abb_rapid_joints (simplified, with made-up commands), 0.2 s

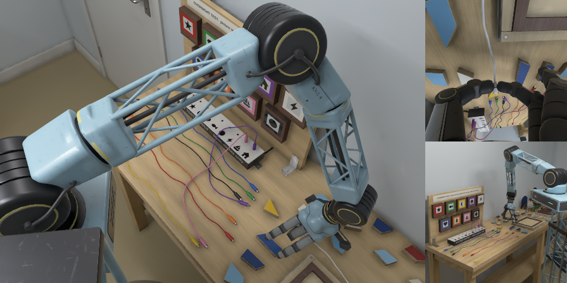R joints 69 69 -23 95 -126 -48 -69, 168 -590 66, 23 27 -94, -52 85 11, 4, tips 0 -16 158, 30 95 176, 0 11 160, -30 95 176. Torso joints 822. Base. Camera -302 -284 1156, 60 -6 -80, -10 -99 0
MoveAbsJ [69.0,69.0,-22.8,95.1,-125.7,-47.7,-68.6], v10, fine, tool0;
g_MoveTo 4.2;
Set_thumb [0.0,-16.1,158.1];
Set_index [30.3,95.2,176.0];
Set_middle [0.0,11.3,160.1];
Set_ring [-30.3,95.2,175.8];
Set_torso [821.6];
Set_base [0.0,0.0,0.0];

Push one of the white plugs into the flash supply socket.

MoveAbsJ [69.0,68.1,-22.8,95.5,-126.5,-48.1,-68.0], v50, fine, tool0;
g_MoveTo 0.0;
Set_thumb [0.0,-6.3,152.1];
Set_index [30.3,94.7,176.1];
Set_middle [0.0,-3.7,151.1];
Set_ring [-30.3,95.3,175.7];
